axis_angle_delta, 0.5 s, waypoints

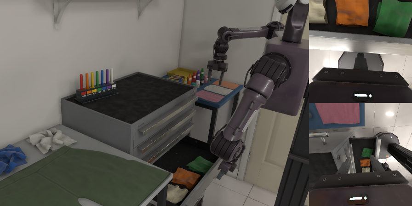R 445 -293 1031, 0 10 -99, -100 -3 0, 60. L 225 33 643, 26 -1 -97, -1 -100 0, 0. Base. Camera -98 1261 1545, 48 -79 -39, -84 -54 7

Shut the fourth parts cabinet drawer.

left position: 2.4 -0.1 -0.1; rotation: 0.15 -0.99 -0.06 2.7; gripper: 0.0
base: 0.0 0.0 0.0
